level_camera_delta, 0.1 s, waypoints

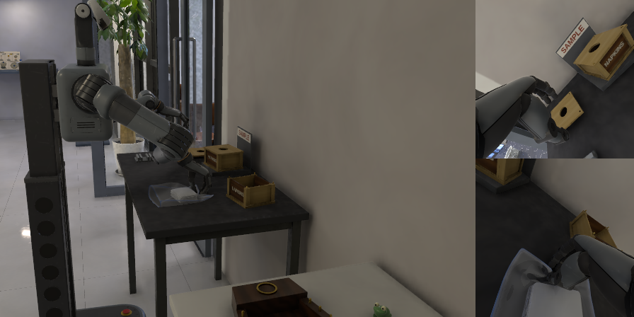R -146 623 1768, -5 100 0, 98 5 21, 9, tips 17 35 124, 25 60 125, 6 61 125, -14 58 121. L -287 476 2252, 19 95 26, -93 26 -25, 66, tips 16 -5 123, 27 -88 125, 6 -88 124, -16 -88 121. Base. Camera 1460, 1 26 96, 100 -2 0

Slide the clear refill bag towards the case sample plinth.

R498500500500500501492t500505500i500495500m500495500r500495500 L500499500500501500501t500500500i500500500m500500500r500500500 B500500500
